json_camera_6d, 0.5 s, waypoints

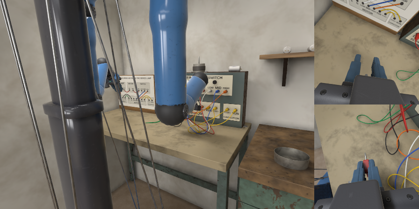R 104 32 931, -39 63 67, 77 -17 62, 12. L -260 -103 1175, 25 58 77, 94 3 -33, 27. Base. Camera 373, -5 -98 -22
{"right": {"position": [0.104, 0.032, 0.931], "rotation": [-0.506, -0.754, 0.420, 0.769, -0.173, 0.616], "gripper": 0.012}, "left": {"position": [-0.260, -0.103, 1.175], "rotation": [0.215, -0.814, 0.540, 0.943, 0.031, -0.330], "gripper": 0.027}, "base": [0.000, 0.000, 0.000]}

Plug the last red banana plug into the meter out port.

{"right": {"position": [0.125, -0.035, 0.986], "rotation": [-0.087, -0.807, 0.584, 0.996, -0.061, 0.063], "gripper": 0.000}, "left": {"position": [-0.260, -0.103, 1.175], "rotation": [0.215, -0.814, 0.540, 0.943, 0.030, -0.330], "gripper": 0.027}, "base": [0.000, 0.000, 0.000]}
